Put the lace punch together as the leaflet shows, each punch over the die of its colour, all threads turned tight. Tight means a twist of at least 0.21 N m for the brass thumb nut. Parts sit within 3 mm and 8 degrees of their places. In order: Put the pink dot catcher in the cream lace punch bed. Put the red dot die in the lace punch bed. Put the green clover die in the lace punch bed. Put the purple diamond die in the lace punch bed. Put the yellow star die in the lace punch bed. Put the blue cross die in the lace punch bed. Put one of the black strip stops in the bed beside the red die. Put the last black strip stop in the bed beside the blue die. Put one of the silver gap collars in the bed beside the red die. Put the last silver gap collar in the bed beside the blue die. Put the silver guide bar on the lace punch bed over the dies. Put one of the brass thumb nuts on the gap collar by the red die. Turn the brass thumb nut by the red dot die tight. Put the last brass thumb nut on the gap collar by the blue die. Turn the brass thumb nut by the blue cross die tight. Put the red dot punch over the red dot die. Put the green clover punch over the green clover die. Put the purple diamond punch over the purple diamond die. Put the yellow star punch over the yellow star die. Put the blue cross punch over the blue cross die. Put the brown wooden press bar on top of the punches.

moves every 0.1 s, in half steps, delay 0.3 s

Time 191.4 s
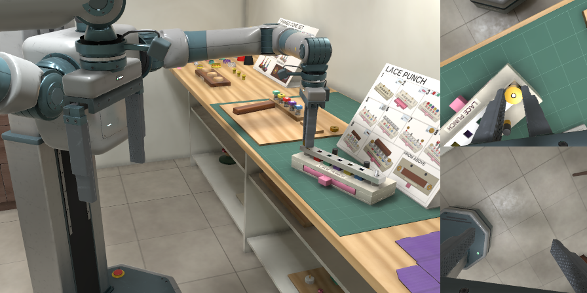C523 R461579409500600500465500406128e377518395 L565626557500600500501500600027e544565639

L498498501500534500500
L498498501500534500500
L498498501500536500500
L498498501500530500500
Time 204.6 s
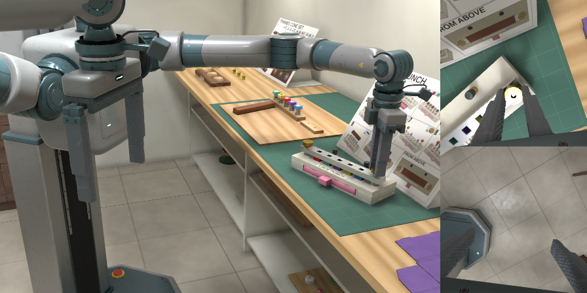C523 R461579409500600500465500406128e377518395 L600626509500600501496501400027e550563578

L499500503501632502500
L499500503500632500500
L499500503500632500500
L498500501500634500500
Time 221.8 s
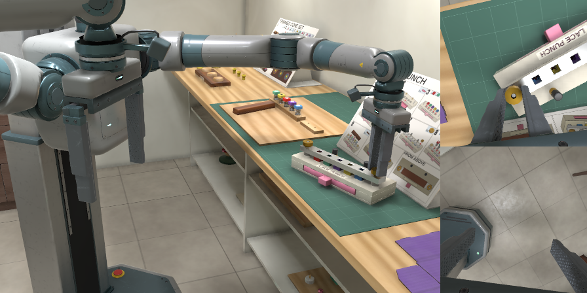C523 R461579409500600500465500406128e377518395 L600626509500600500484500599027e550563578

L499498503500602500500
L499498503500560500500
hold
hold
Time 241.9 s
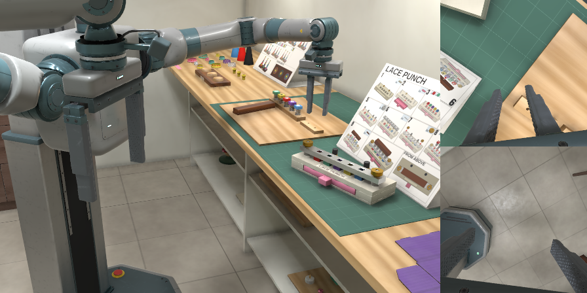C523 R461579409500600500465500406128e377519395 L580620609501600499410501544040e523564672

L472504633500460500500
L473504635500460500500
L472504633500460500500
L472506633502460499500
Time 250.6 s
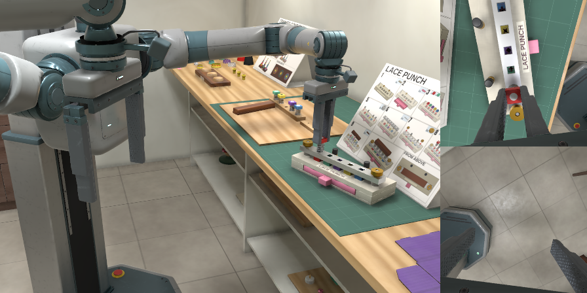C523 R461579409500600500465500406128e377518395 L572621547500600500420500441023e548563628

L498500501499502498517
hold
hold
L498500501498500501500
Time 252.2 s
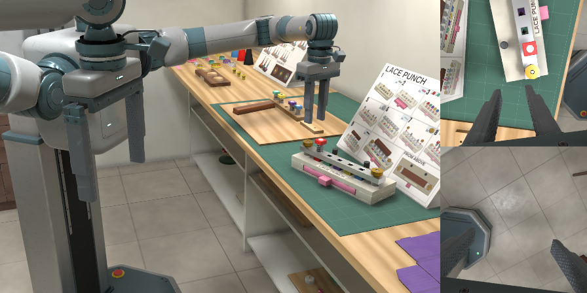C523 R461579409500600500465500406128e377518395 L570612570501600499417500445040e541559646

L488508632500506500500
L487510633502506499500
L488510635503508501500
L488510635503508501500
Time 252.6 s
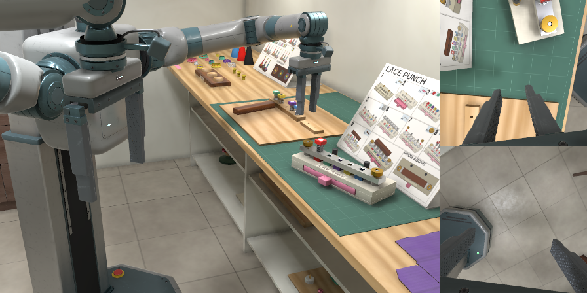C523 R461579409500600500465500406128e377518395 L568614593500600499414500449040e530562664

L489508634501508502500
L489508634500508500500
L488508632500508500500
L487508633502508499500
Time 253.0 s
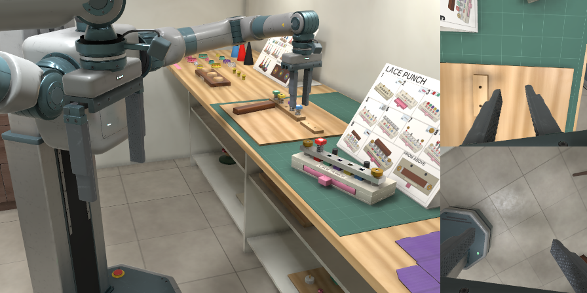C523 R461579409500600500465500406128e377518395 L567616616500600500412500453040e516564680

L487508633502508499500
L487508633502508499500
L489508634500508500500
L488508632500506500500
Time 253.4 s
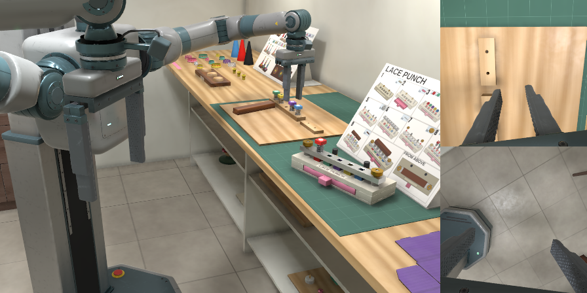C523 R461579409500600500465500406128e377518395 L565618640500600500410500457040e501565691

L488508632502506499500
L488508632502508499500e450504522
L488510632503508501500e458506519
L488512632503508501500e465506515
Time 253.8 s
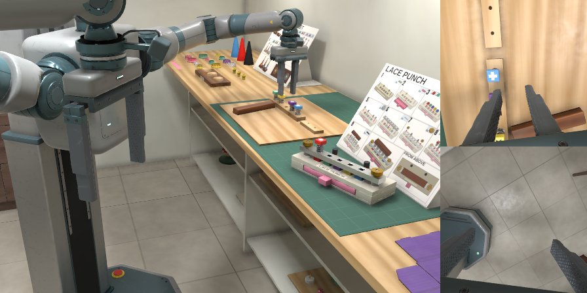C523 R461579409500600500465500406128e377518395 L563619663500600499408500461040e488566697

L487512631502508499500e468502513
L488514621502508499500e476502510
L489516606e483502506
L492516578502504499500e490502504
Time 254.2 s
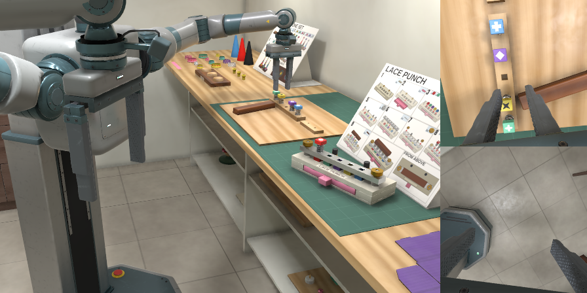C523 R461579409500600500465500406128e377518395 L561621686500600500406500466040e480566701

L494516551
L497510525
hold
hold
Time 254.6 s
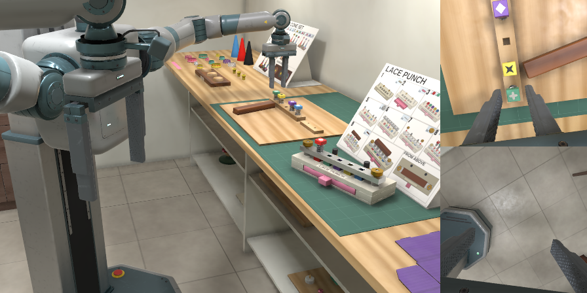C523 R461579409500600500465500406128e377518395 L560625703500600499405500469040e476567702

hold
hold
hold
L496496498
L497496495
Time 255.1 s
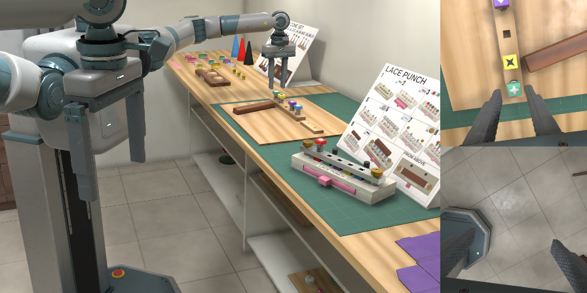C523 R461579409500600500465500406128e377518395 L560626705500600500405500470040e475567702

hold
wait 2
L497510499500502500500
L497522499500504500500
L496528500
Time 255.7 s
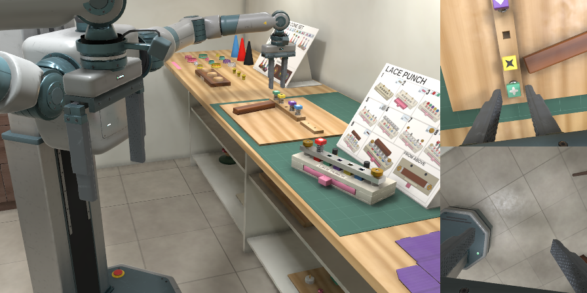C523 R461579409500600500465500406128e377518395 L560626705500600500405500470040e475567702

L497526499
L497518499
L497512499
hold
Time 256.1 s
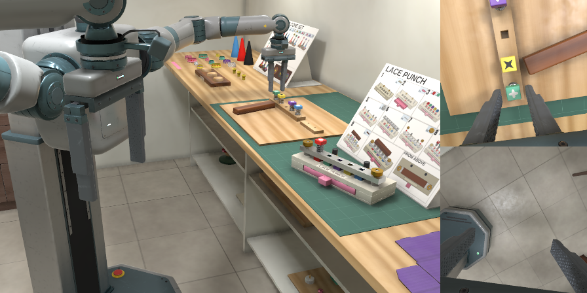C523 R461579409500600500465500406128e377518395 L559630705500600500404500471040e475567702

hold
hold
L499498498500500500460
hold
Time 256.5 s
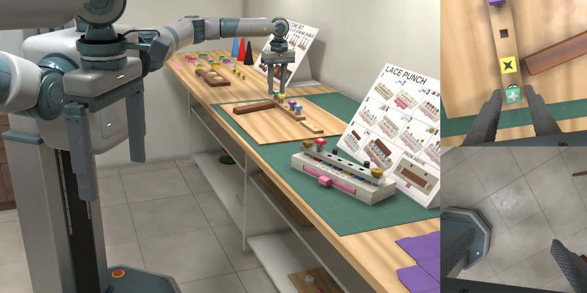C523 R461579409500600500465500406128e377518395 L559632705500600500404500471040e474567702

hold
hold
L497484499
L497458499
L499424494
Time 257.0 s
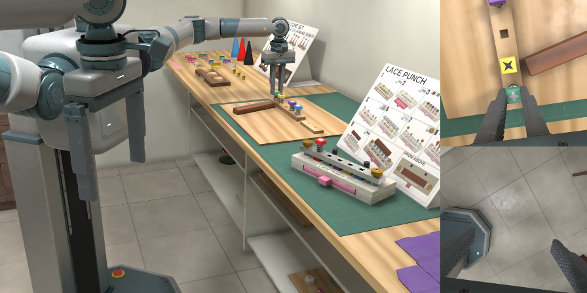C523 R461579409500600500465500406128e377518395 L559632705500600500404500471023e475567702

L500396481500498500500
L503390456
L506404426501494502500
L507430399501494502500
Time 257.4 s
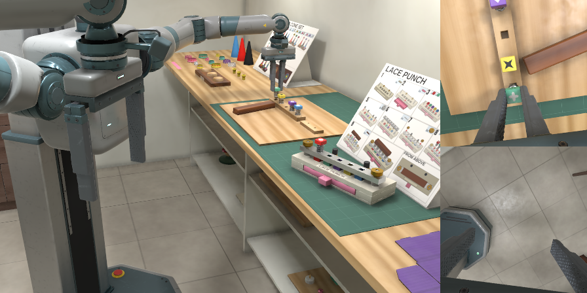C523 R461579409500600500465500406128e377518395 L559626705500600500404500471023e475566702

L510458380500492500500
L511476370500492500500
L512486368498492501500
L511490366498494501500
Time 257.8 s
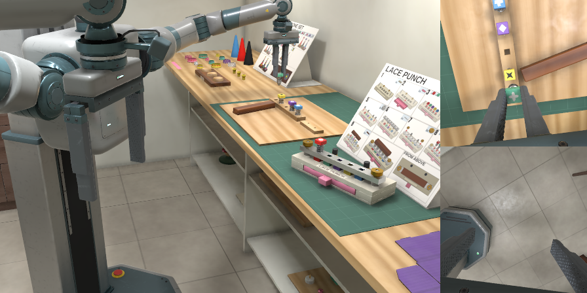C523 R461579409500600500465500406128e377518395 L561610694500600501405500469023e479565701

L511490366498494501500
L512490365498494501500
L512490365497492499500e567492463
L512490368497492499500e569490459
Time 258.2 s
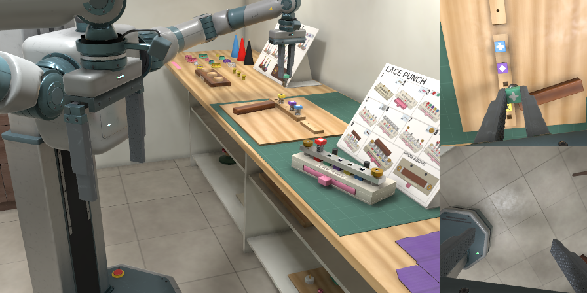C523 R461579409500600500465500406128e377518395 L563607671500600501407500464023e487565698

L512488368499492498500e570488457
L512488368500492500500e575490451
L511488366500492500500e578488444
L511488366498494501500e582484435
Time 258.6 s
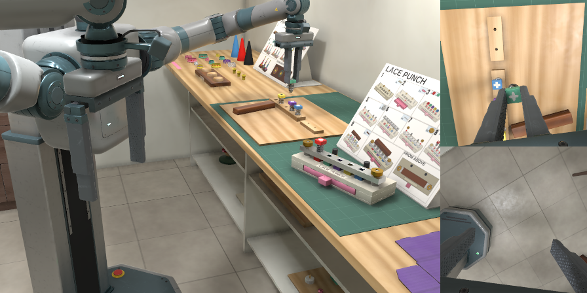C523 R461579409500600500465500406128e377518395 L566605648500600501408500460023e498564692

L511488366498494501500
L512488368497494499500
L512488368499492498500
L512490368499492498500
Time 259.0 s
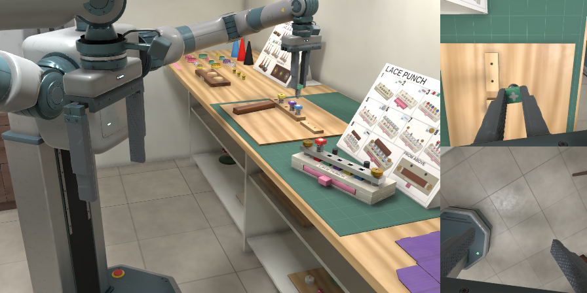C523 R461579409500600500465500406128e377518395 L568604625500600501410500456023e512562683

L512490368500492500500
L512490368498494501500e567474407
L512490368497494499500e560462404
L512488368499492498500e555462400
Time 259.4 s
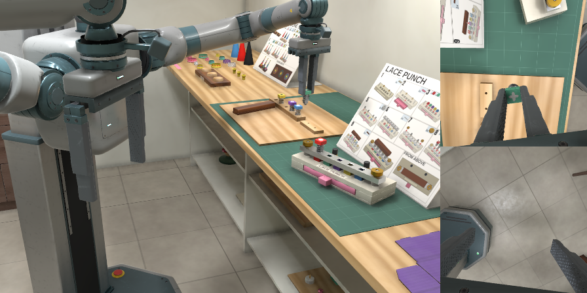C523 R461579409500600500465500406128e377518395 L571602602500600501412500452023e526559669

L512488368499492498500
L512490368499492498500
L512490368499494498500
L511502370499494498500
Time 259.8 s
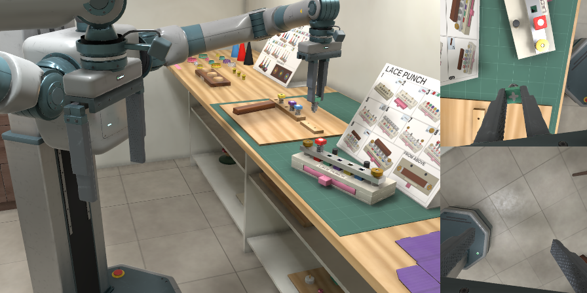C523 R461579409500600500465500406128e377518395 L573601578499600500414500448023e537554652

L511522378499492498500
L507550399
L506574430499494498500
L503578460
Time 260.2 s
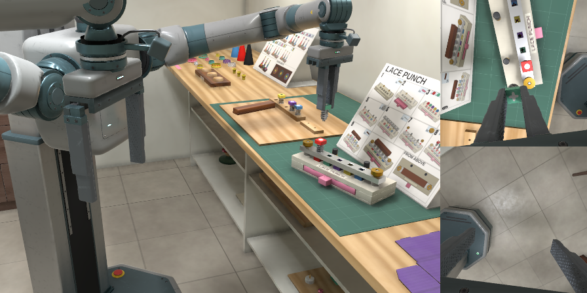C523 R461579409500600500465500406128e377518395 L576600555499600501417500445023e545551632

L502564485
L499540498
hold
hold
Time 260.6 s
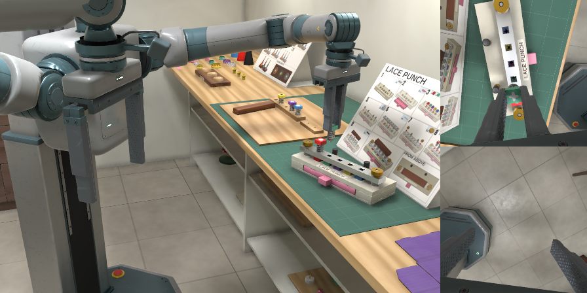C523 R461580409500600500465500406128e377518395 L577610540500600501419500442023e549556619

hold
hold
hold
L499498503
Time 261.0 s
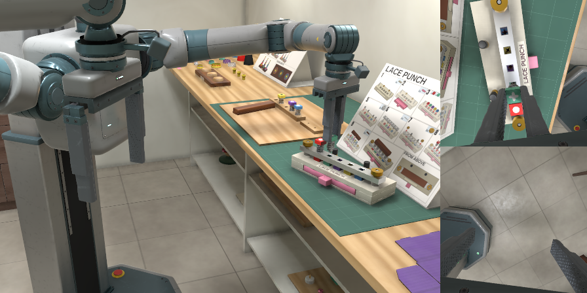C523 R461579409500600500465500406128e377518395 L577616540500600500419500441023e550559619

L500498504
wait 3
L498504504500498500500
L498508504
L498512504
L499514503
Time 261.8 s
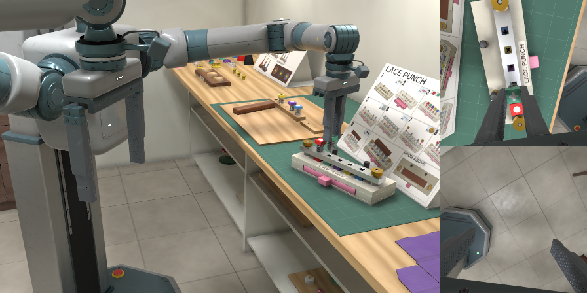C523 R461579409500600500465500406128e377518395 L577616540500600500419500441023e550559620

L498518501
L498520501
L498520501e500504500
L498518501
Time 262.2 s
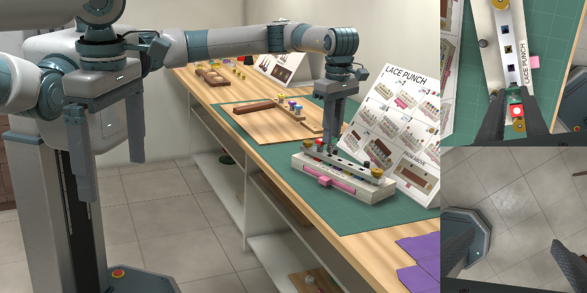C523 R461579409500600500465500406128e377518395 L577618540500600500419500441023e550560620

L497510502
L497504502
hold
hold
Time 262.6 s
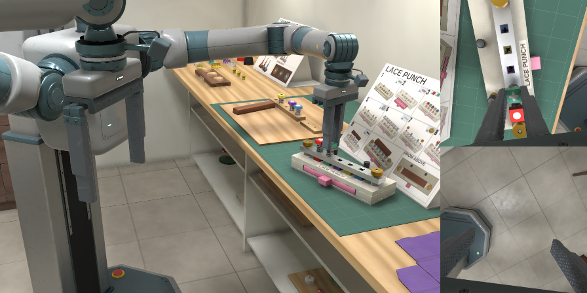C523 R461580409500600500465500406128e377518395 L577621540500600500419500441023e550561620

L499498503
hold
hold
hold
L498498501499500498517
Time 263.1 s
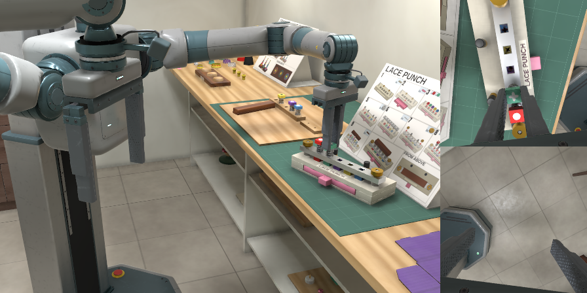C523 R461579409500600500465500406128e377518395 L577622540500600500419500441023e550561620

hold
hold
L499498503500500500500
L499490503
L498470504499500503500
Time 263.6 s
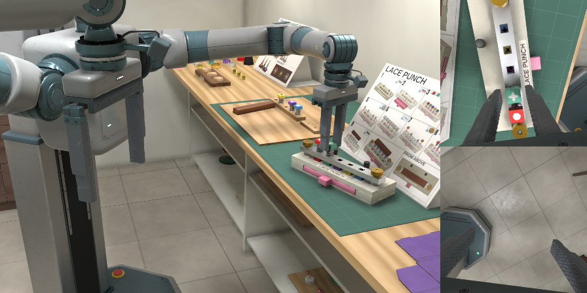C523 R461579409500600500465500406128e377518395 L577622540500600500419500441040e550561620

L497452514
L495448545500502500500
L494460581500504500500
L494476615500506500500
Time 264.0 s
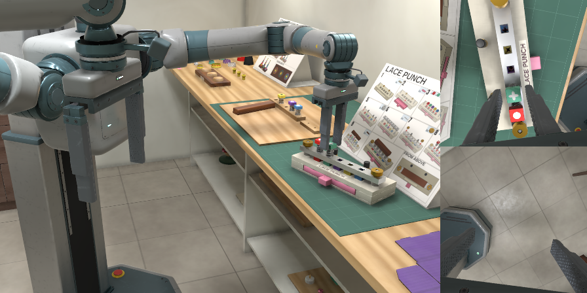C523 R461579409500600500465500406128e377518395 L577620540500600500419500441040e549560620

L493490632500508500500
L493500639500510500500
L493506639501510502500
L493510639501510502500
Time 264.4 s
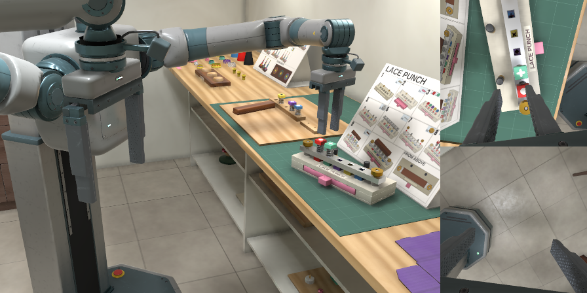C523 R461580409500600500465500406128e377519395 L576613551500600500418500442040e547558630

L493512639501508502500e441510605
L491512640500508500500e436508601
L491512640500510500500
L491512640501510502500
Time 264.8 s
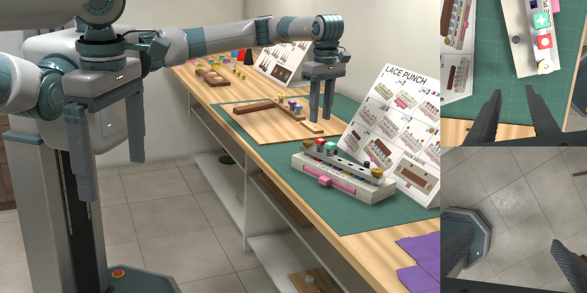C523 R461579409500600500465500406128e377519395 L575614575500600500415500447040e538560651

L493512639501510502500
L493512639501510502500
L493512639502510499500
L493510639502508499500
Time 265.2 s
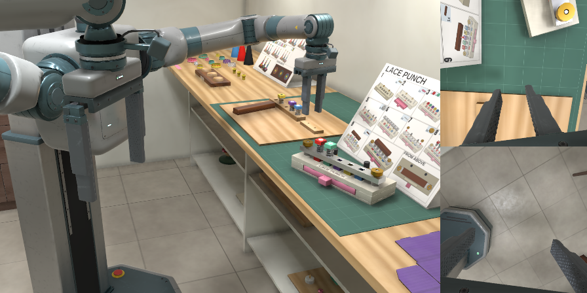C523 R461579409500600500465500406128e377519395 L574616599500600499412500452040e526562669

L492510637502508499500
L492512637500508500500
L493512639500510500500
L493514639500510500500
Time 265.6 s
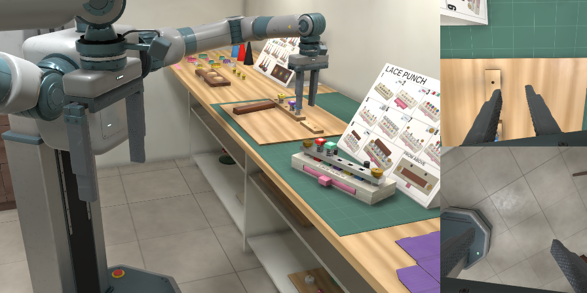C523 R461579409500600500465500406128e377518395 L573618624500600500409500458040e513564682

L492516635502510499500
L492518623502508499500
L493518606502508499500
L496518576
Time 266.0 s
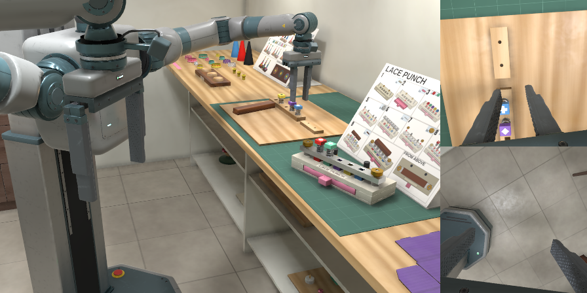C523 R461579409500600500465500406128e377518395 L572621648500600499407499463040e500566691

L496516547
L497508521
hold
hold
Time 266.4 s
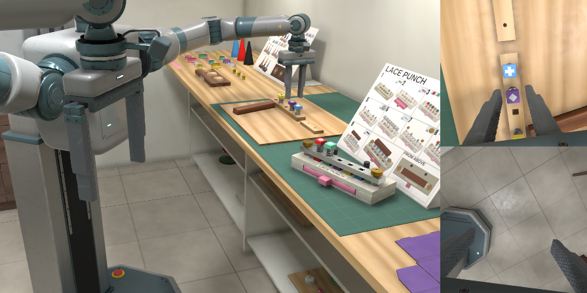C523 R461579409500600500465500406128e377518395 L571624667500600499405499467040e492567696

hold
hold
hold
L498498497
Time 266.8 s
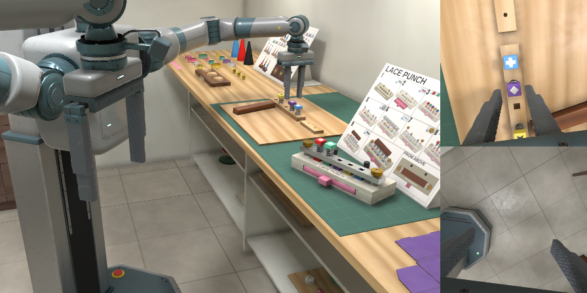C523 R461579409500600500465500406128e377518395 L571626670500600500405500468040e491567696

hold
L498498497
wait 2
L497510499500504500500
L497522499500506500500
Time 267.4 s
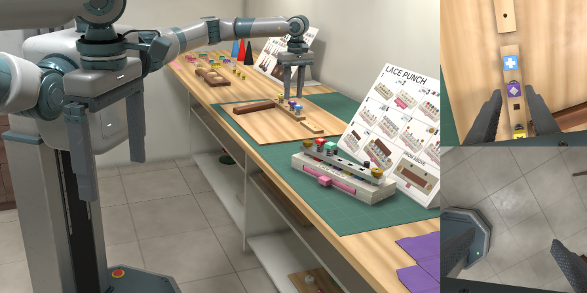C523 R461579409500600500465500406128e377518395 L571626669500600500405500467040e491567696

L497528499500506500500
L497524499
L498518501
L498512501
